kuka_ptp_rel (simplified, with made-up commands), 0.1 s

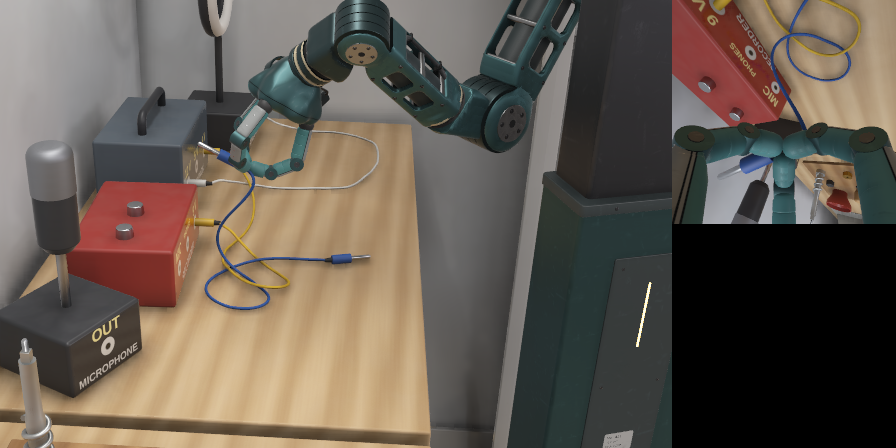R joints -109 24 107 -48 -99 -96, 11 502 175, -4 50 -86, -97 -23 -9, 3, tips 0 -10 136, 7 4 136, -10 6 137. Torso joints 770. Base. Camera -1089 696 649, 86 -25 -44, -26 -96 3

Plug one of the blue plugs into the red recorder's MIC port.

PTP_REL {A1 0.01, A2 0.01, A3 0.08, A4 0.00, A5 -0.05, A6 -0.07}
GRIP(1.3)
SET_torso({t1 -8.9})
